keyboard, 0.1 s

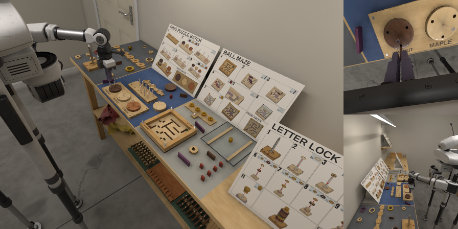R -310 603 966, -1 100 0, 62 1 -78, 5. Base. Camera 696, 3 66 75, 100 -4 0

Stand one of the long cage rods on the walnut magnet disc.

> x5
